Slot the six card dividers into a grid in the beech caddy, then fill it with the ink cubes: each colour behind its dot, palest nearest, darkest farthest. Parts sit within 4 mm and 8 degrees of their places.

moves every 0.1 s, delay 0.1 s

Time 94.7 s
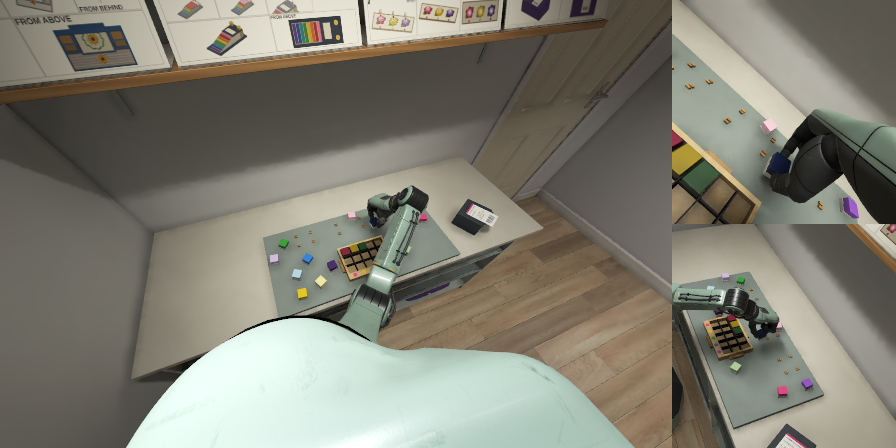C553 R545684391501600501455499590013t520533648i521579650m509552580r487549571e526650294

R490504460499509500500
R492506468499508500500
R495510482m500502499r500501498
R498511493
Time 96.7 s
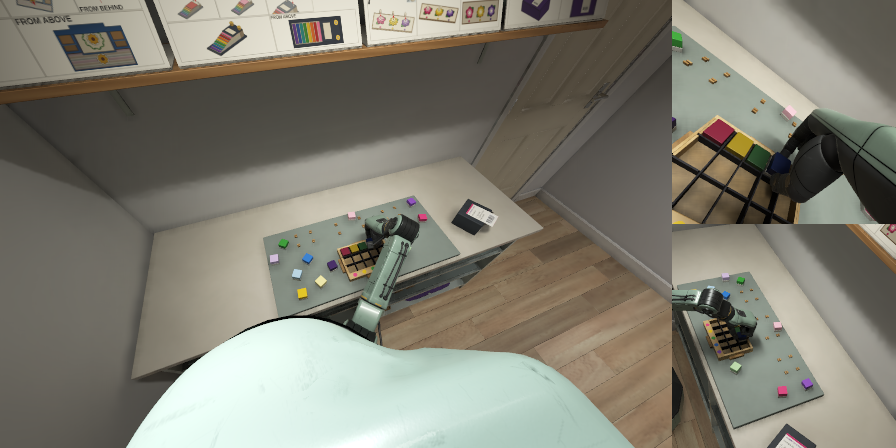C553 R541693374501600500469501595014t520533648i521579650m509554576r487551567e517662275

R500503500t500499500i500501500
R500501500
Rt500499500i500501500
Ri500502500
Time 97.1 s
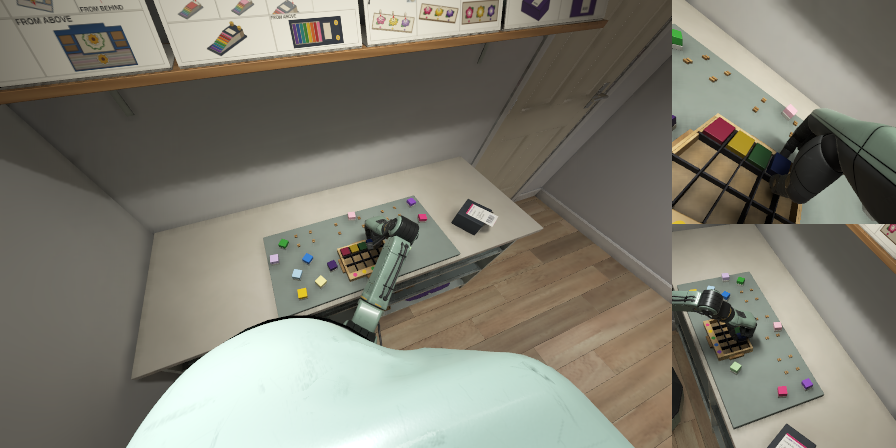C553 R541694374501600500469500595017t519531649i521580650m509554576r487551567e516662275

Rt500496500i499505500
Ri499506500
R499497500i499506500
R499489499i500502500m500499506r500498505
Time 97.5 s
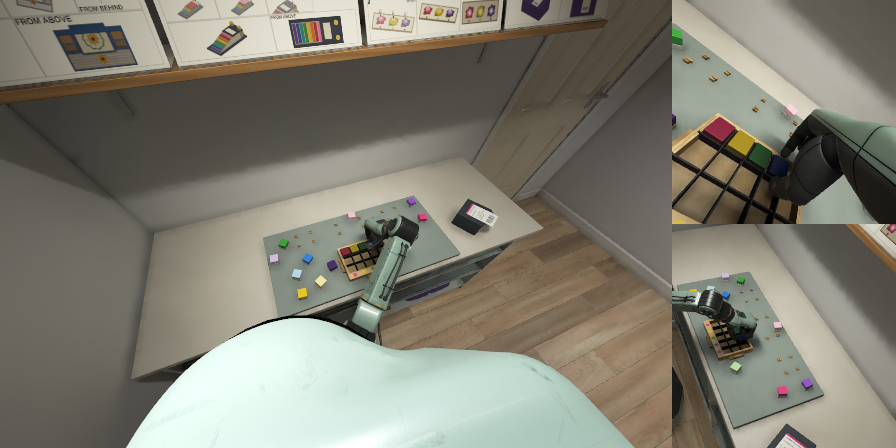C553 R541695374501600500469501595023t519528649i520585650m509554576r487551567e516662275

R495484497i500499500m500500507r500499506
R487485492500499500500i500499500m499500507r500500508
R478490486500498500500t500498500i500501500m499500507r500499507
R468496481500496500500m500498505r500499506
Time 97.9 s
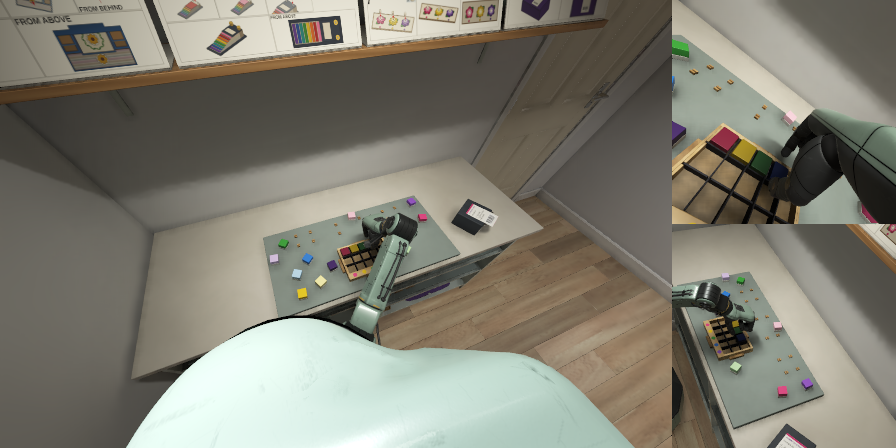C553 R537688372501600500468500595024t519527649i520586650m508554583r487550575e515662274

R461499477500496500500m500499505
R459500475500496501500
R459501475500495501500
R459501475500495500500
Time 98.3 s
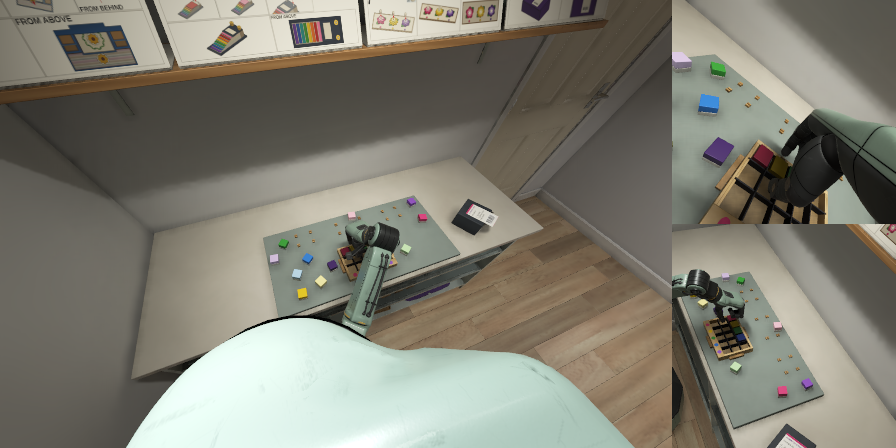C553 R520688362501600501462500593025t519526648i520588650m508552589r487549579e508666264

R461501476500496500500
R466502480499497501500
R475504485499497501500
R487509492
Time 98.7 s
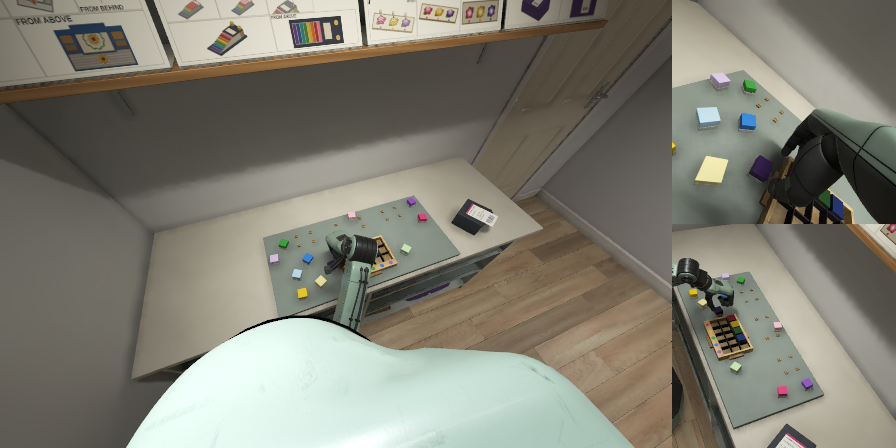C553 R504689352501600501457500590025t519526648i520588650m508552589r487549579e502668252

R495510497
hold
hold
hold
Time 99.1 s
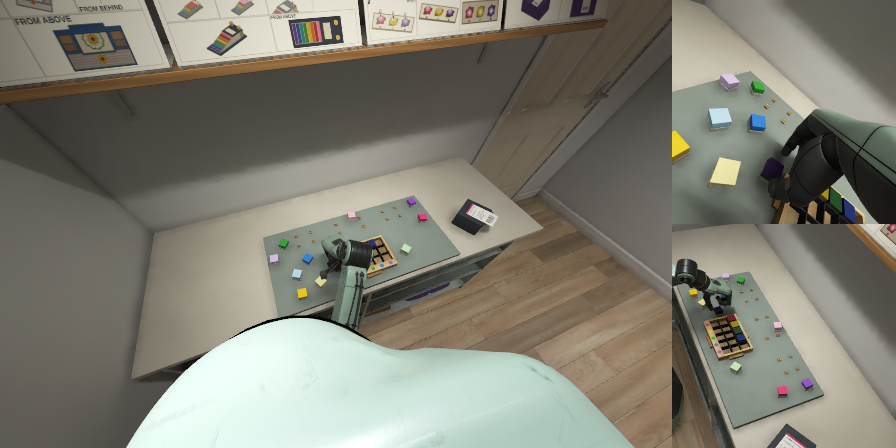C553 R501691350501600500456500590025t519526648i520588650m508552589r487549579e501669249

R500507500
R500514501t501502500i500499500
R500514501t500505500i500495500
R500509500
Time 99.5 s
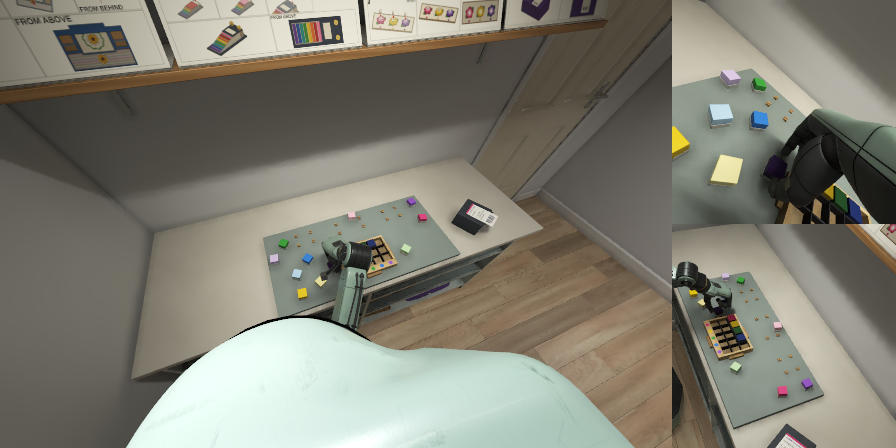C553 R502695351501600500456500590024t519526648i520587650m508552589r487549579e500669248

R500505499t500504500i500495500
Rt500503500i500495500
Rt500503500i500495500
Rt500503500i501495500
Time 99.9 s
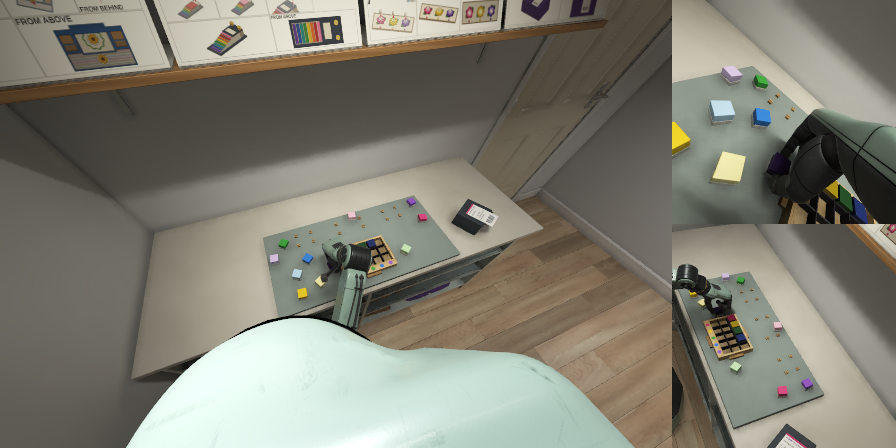C553 R502697351501600500456500590017t519531649i520581650m508552589r487549579e500669247

R500496500t500501500i500498500
R500492500t501506498i501494498m500500499r500500499
R500486501t501511497i501489497m500500496r500500496
R500481501t501512497i502488497
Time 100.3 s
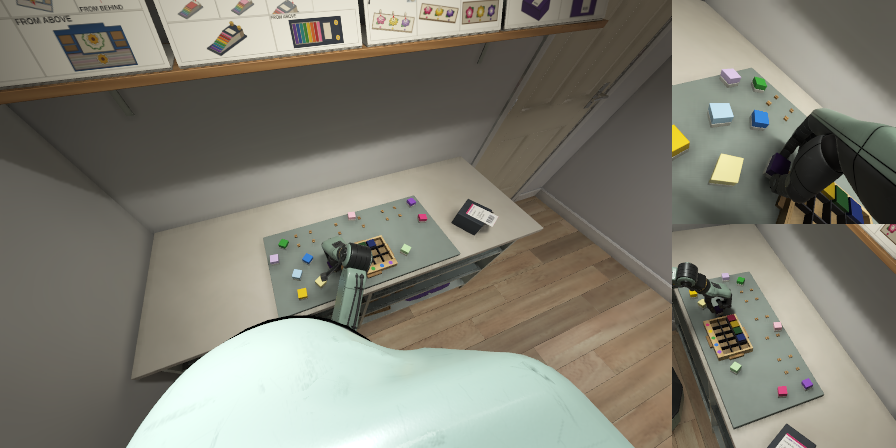C553 R502695351501600500456500590015t520532648i520579650m508552589r487549579e500669247

R504477502t501512497m500500496r500500496
R511477505500501501500m500500496r500500497
R522484512500502501500m500500496r500500497
R532494519500502500500i501488497m500500496r500501497
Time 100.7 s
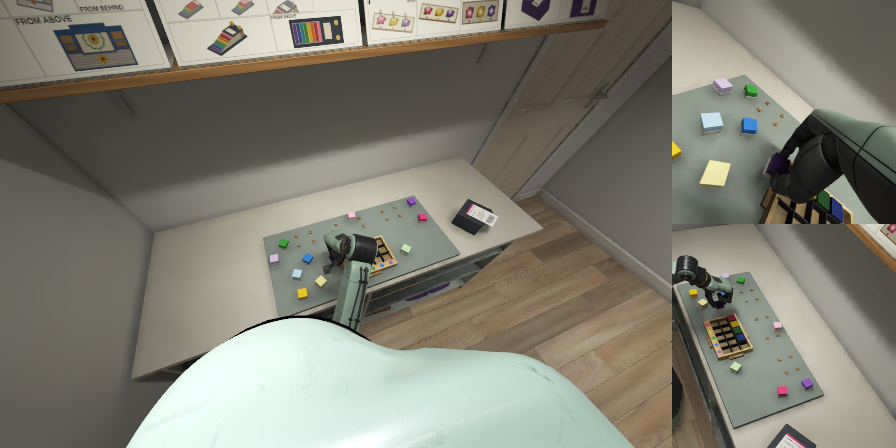C553 R505685352500600501457499590014t520533648i521579650m508553583r487549574e502668253

R539499523499503500500
R543500524499503499500m500500496r500501497
R544500525500503499500
R544500525501503500500m500501497r500501497
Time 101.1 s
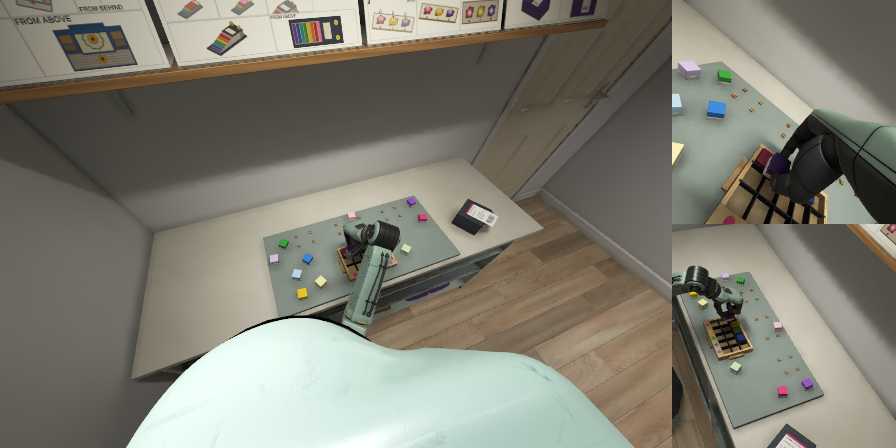C553 R523684362500600500461500592014t520533648i520579650m508553579r487550570e508666264

R544500525501503499500
R543500525501503499500
R538501522500503499500m500501499r500501499
R531503517500503499500
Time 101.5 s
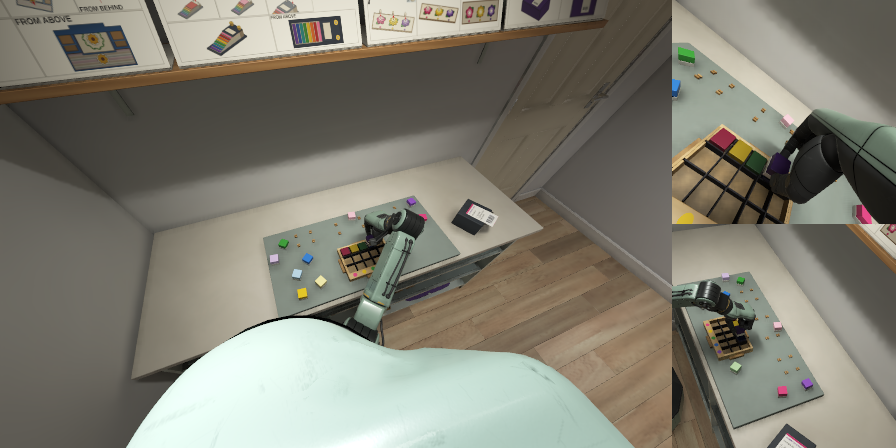C553 R542685374500600500465500594014t520533648i520579650m508554577r487551568e518661276

R519507511
R509510505
R502507501
hold
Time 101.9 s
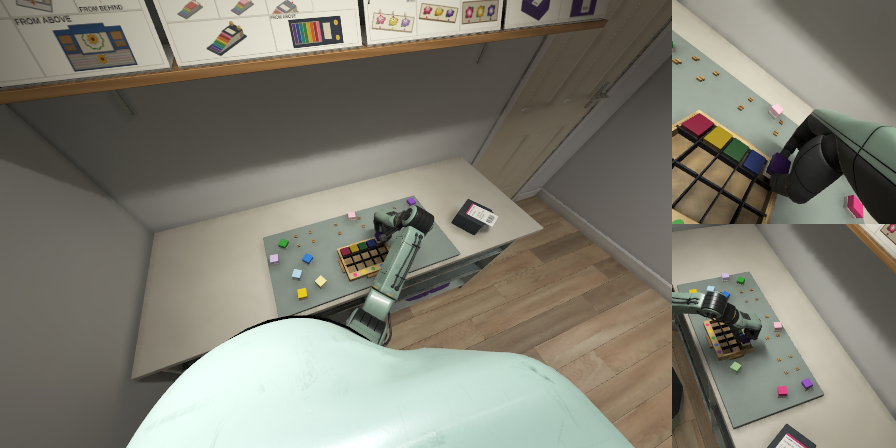C553 R550688378500600500467500594015t520533648i520579650m508554576r487552567e523658281

R499500500
hold
R500500500
R500502500500501500500
R500504500
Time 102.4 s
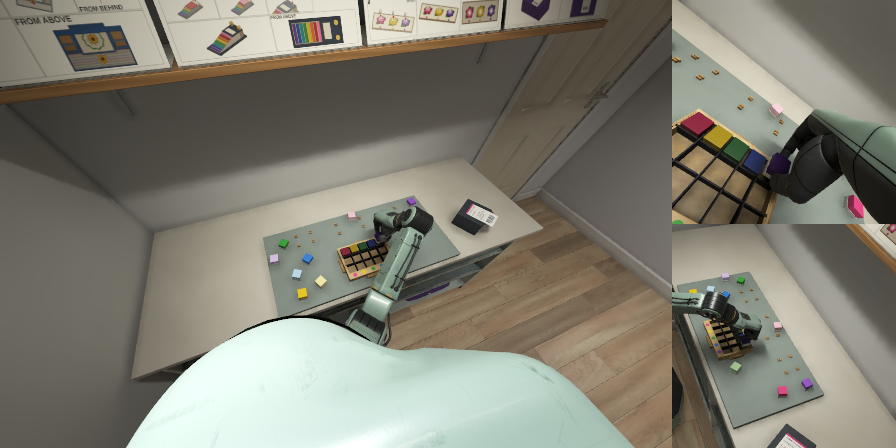C553 R550688378501600500467500594015t520533648i520579650m508554576r487552567e522658281

R500505500
R500504500
R500504500
R500505500
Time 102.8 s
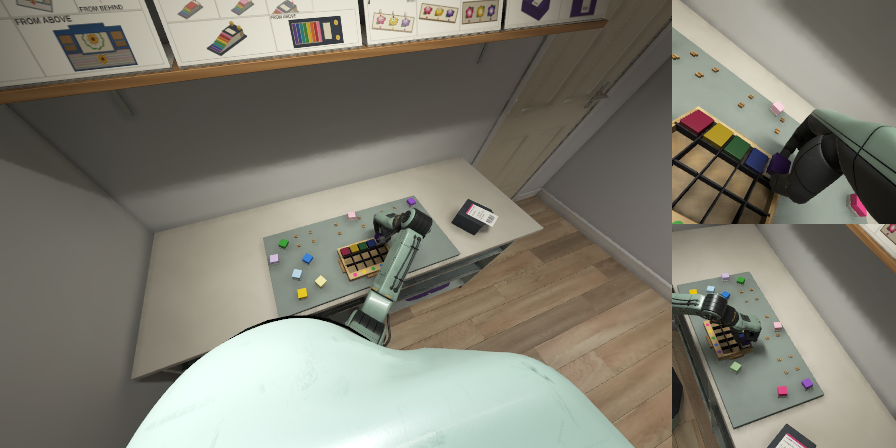C553 R550690378501600500468500595015t520533648i520579650m508554576r487552567e522659280

R500505500
R500505500
R500505500
R500505500t501508499i501491498
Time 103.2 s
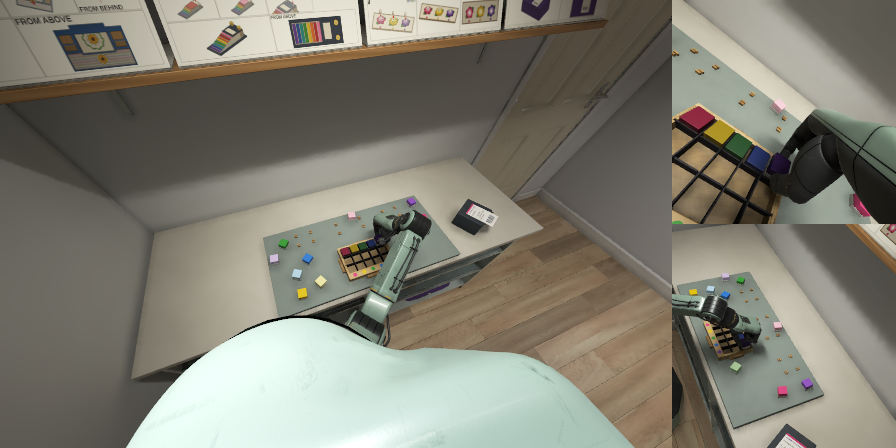C553 R550693378501600500468500595015t520533648i520579650m508554576r487552567e522659280

R500505500t500503499i500497499
R500504500t500499500i500501500
hold
R500501499i500501500
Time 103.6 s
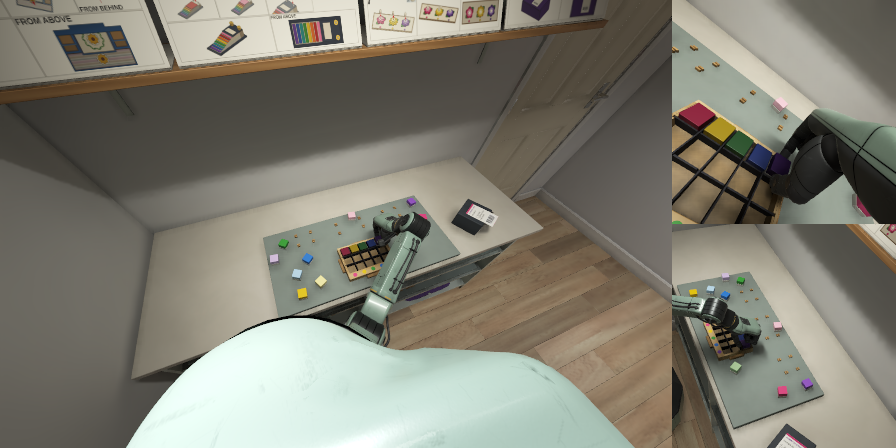C553 R550695378501600500468500595017t519531648i520580650m508554576r487552567e521659279

Rt500499500i500501500
Rt500497500i499503500
Rt500496500i499504500
R499498500m500499503r500499502
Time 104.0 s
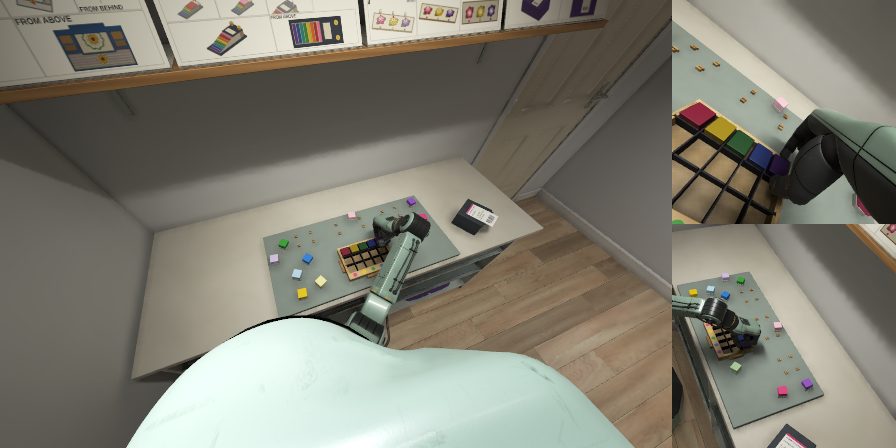C553 R550695378501600500468500595020t519530648i520583650m508554576r487552567e521659279

R499491501i500502500m500498508r500499506
R498485503500501500500m500498509r500499506
R493484509500502500500m500499508r500499507
R486488518500503500500t500498501i500502500m500500506r500499506
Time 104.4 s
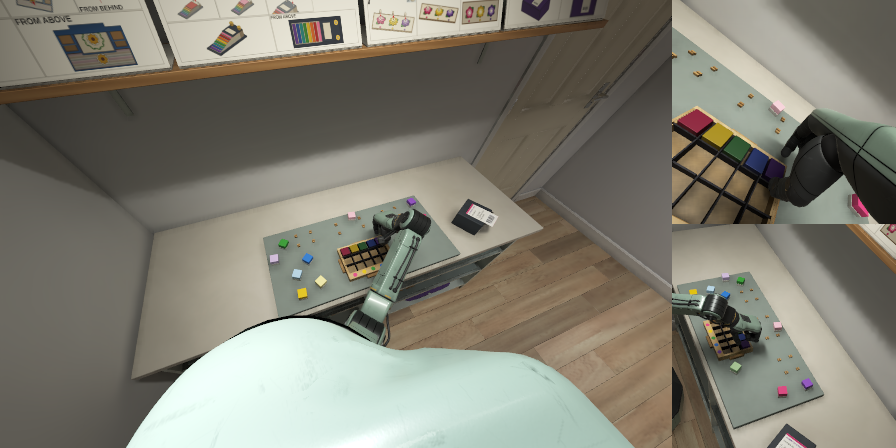C553 R549690379501600500469500595023t519527648i520586650m508552584r487550573e522659280

R479493527500505500500m500500503r500498505
R475498533500506500500t500498500m500501502r500499503
R472500537500507500500m500501502
R471500538501508500500r500500501
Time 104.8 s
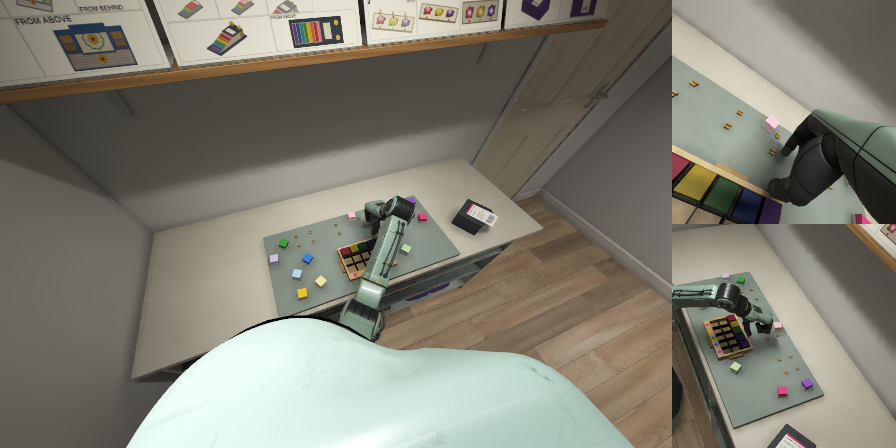C553 R540688391501600500476501597026t519525649i520588650m508552588r487548579e519656287

R471500538501508500500
R472500536501507500500
R476501531501506499500
R482503524501505499500
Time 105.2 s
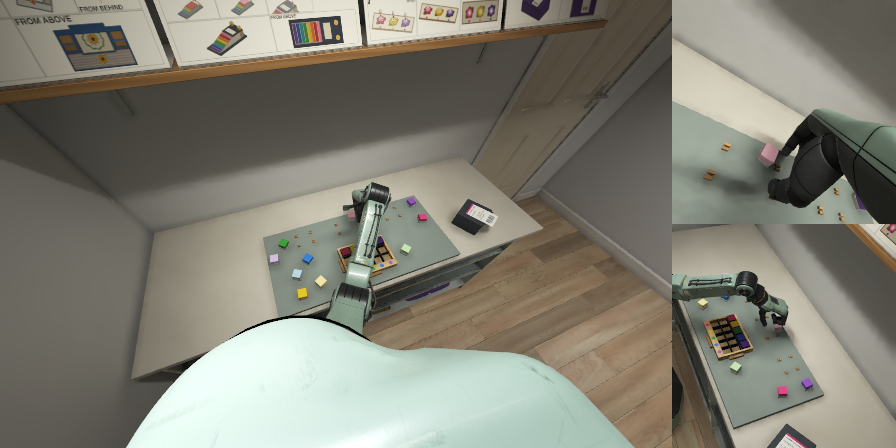C553 R527688408500600499487501599026t519525648i520588650m508553590r487548580e515652297

R489507514
R496509506
R499506501
hold
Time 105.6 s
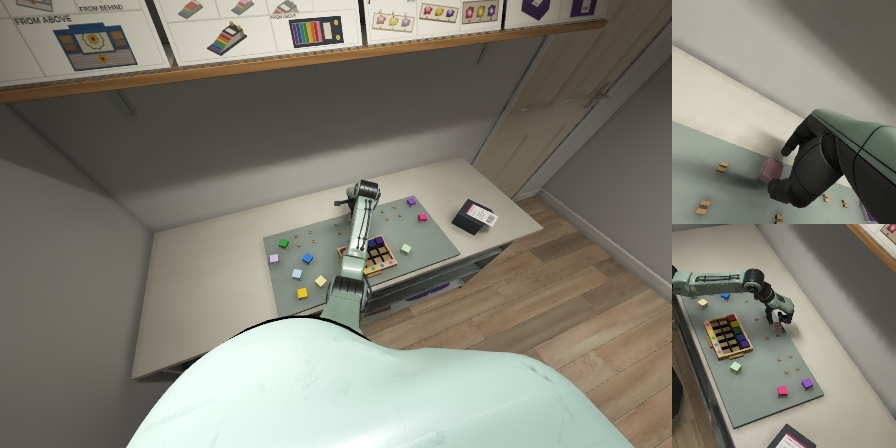C553 R523691413501600500491500600026t519525648i520588650m508553590r487548580e512649301

R500500500
hold
R500501500
R500505500
R500510500500500501500
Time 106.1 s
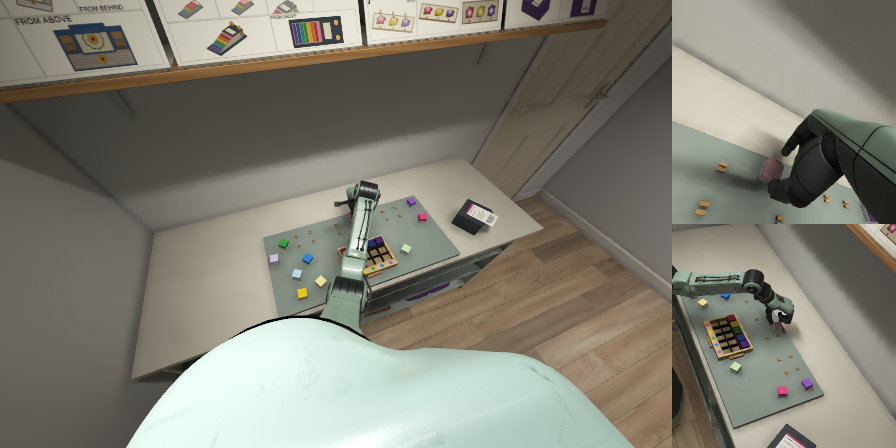C553 R523692413501600500491500600026t519525648i520588650m508553590r487548580e512649301

R500510500
R500509500t500502500i500497500
R500507500t500504500i500494500
R500506500t500504500
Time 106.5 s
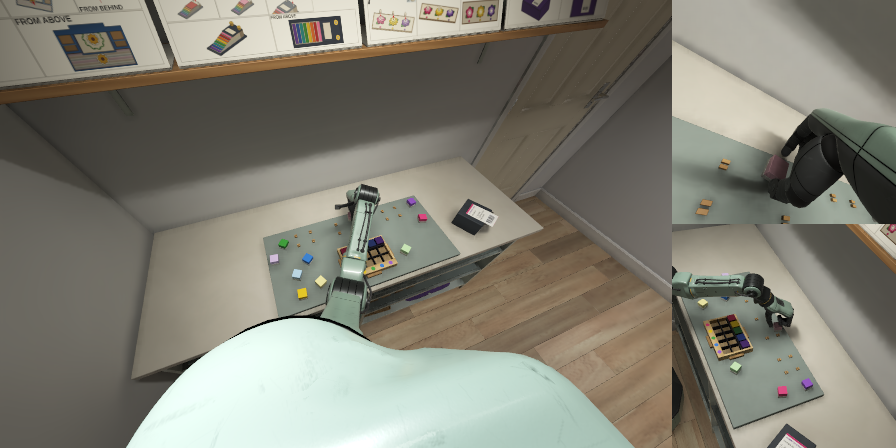C553 R523696413500600500491500600025t519526648i520586650m508553590r487548580e512649300

Rt500504500i500494500
Rt500503500i501494500
Rt500503500i501494500
R500499499t500503500i501494500
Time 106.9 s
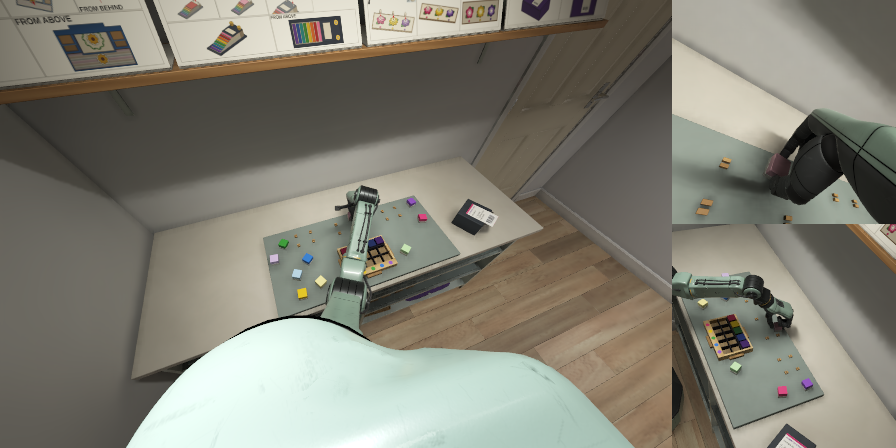C553 R523697413500600500491500600017t519530648i520579650m508553590r487548580e512650300

R500495499i500496499m500500499
R500491500t501508498i501492497m500500497r500500497
R500485500t501513497i501488496m500499496r500500496
R500479499i502489497m500500496
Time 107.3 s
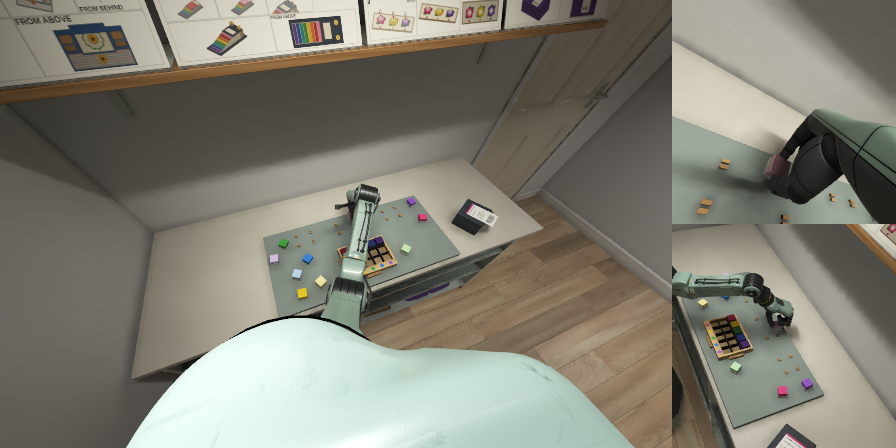C553 R523694413500600500491500600016t519530649i521577650m508553588r487548578e512650300

R500475494500499500500t501513497i502488497m500500496r500500496
R499477485500498500500m500500496
R499487472500497500500m500500496r500500497
R499495461500496500500m500500496r500501497
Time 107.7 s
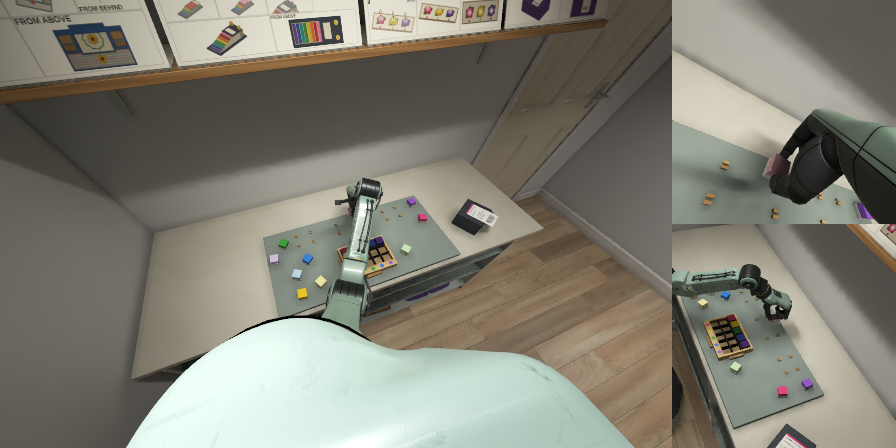C553 R523685408501600501489499599015t519531648i521577650m508553583r487548574e512650299

R499500453499495500500
R498501449499495500500m500500496r500501497
R498502448499494500500
R498501448499494500500m500501497r500501497
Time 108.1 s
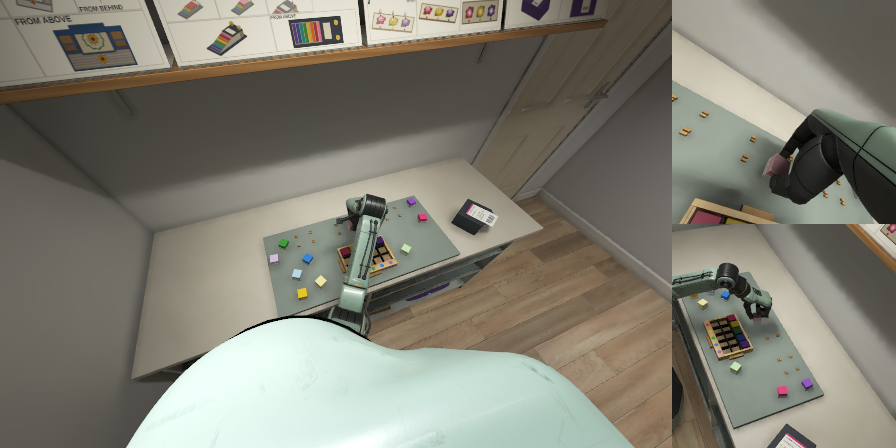C553 R522684388501600502482499598015t519531648i521577650m509553578r487550570e511659284

R498501448499494500500
R499502448499495500500
R498502449498495501500r500501499
R498502451498494501500
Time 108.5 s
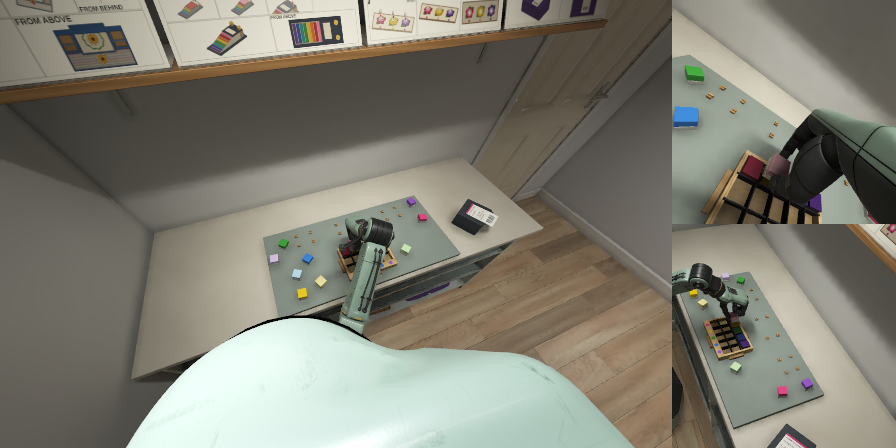C553 R521684365501600502474499596015t519531648i521577650m508554576r487550568e507666266

R499505458499495500500
R499508468499496500500
R499511482
R501512493
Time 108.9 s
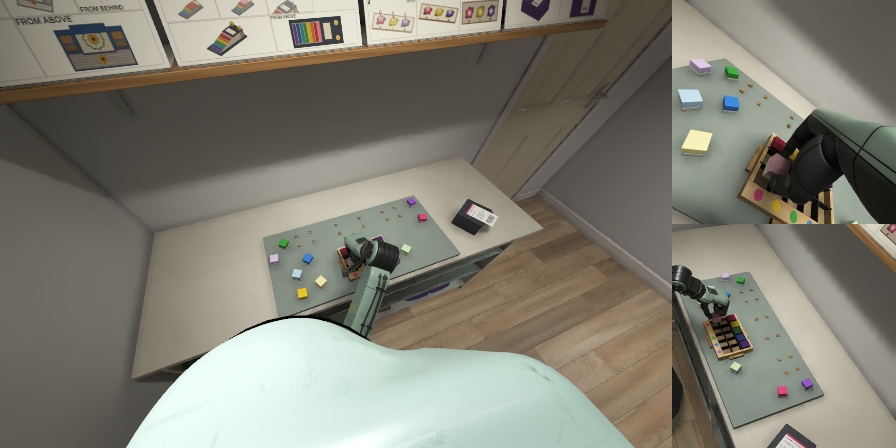C553 R521687348501600501467499594015t519531648i521577650m508554576r487551567e503669252

R500508499
R500502500499500500500
hold
hold
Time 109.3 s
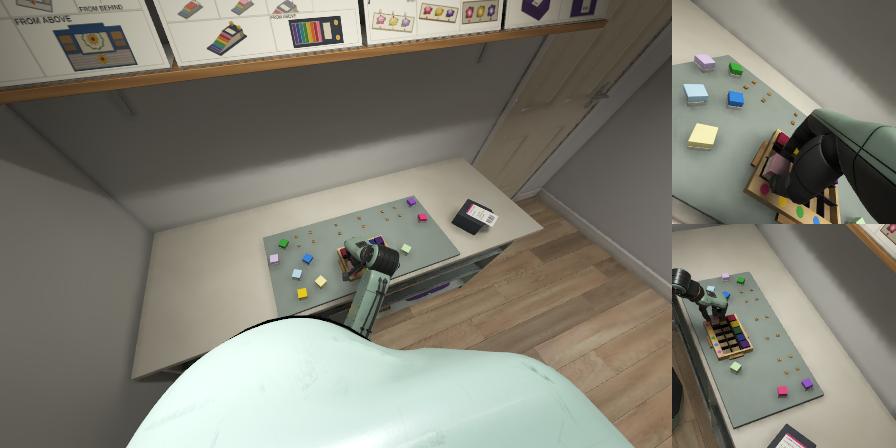C553 R521689347501600500467500594015t519531648i521577650m508554576r487551567e502669249

R500501500
R500502501500502500500
R500503501500503501500
R500504501
R500505500
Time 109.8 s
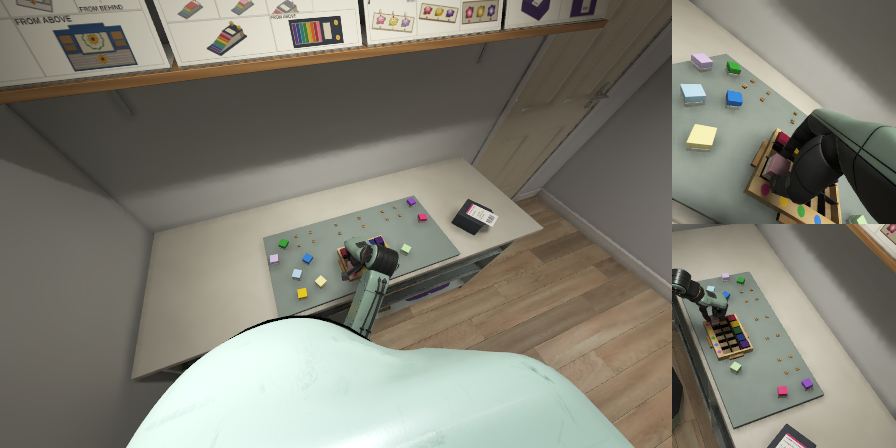C553 R521690348500600500469500595015t519531648i521577650m508554576r487551567e502669249

R500505500
R500505500
R500505500
R500505500t502508498i501492498
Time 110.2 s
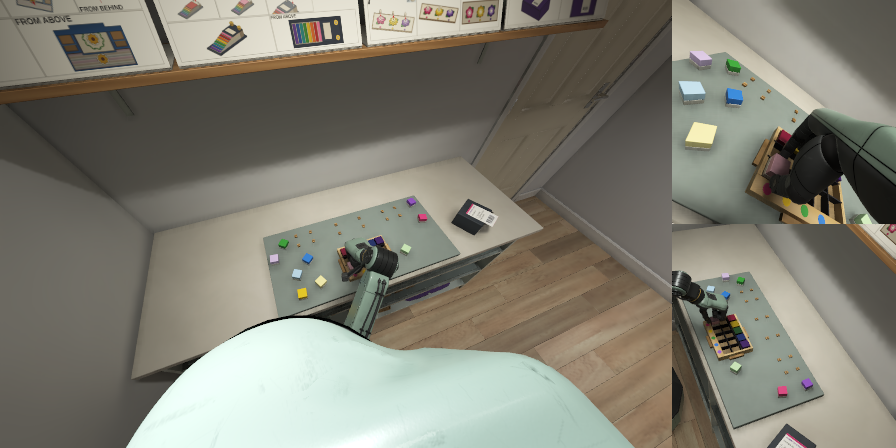C553 R521692348500600500469500595015t519531648i521577650m508554576r487551567e502669248

R500505500t500502500i500498500
R500505500t500499500i500501500
hold
Rt500499500i500501500
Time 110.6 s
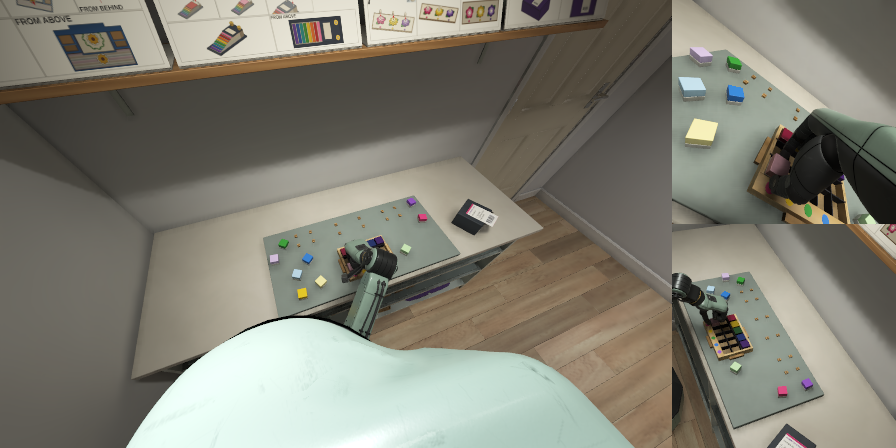C553 R521695348500600500469500595017t520530648i521578650m508554576r487551567e502669248

hold
Rt500496500i500503500
Rt500494500i499507499m500499505r500498504
R500497499t500493500m500498508r500497507
